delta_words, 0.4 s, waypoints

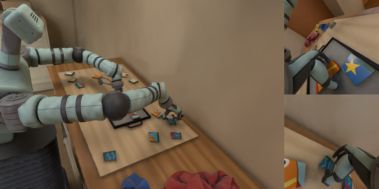R 208 599 715, 0 100 0, 100 0 5, 26, tips 13 13 91, 13 66 92, 6 36 62. L -65 608 786, 1 100 2, -47 -1 88, 24, tips 14 -14 91, 14 -63 91, 5 -38 53. Base. Camera 627, 5 54 84, 100 -10 0

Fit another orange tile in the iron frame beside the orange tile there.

R right 0 close 1t500500500i500499500m500500499 L right 0 tipright 1 open 4t500502500i500497500m500500500 B500500500
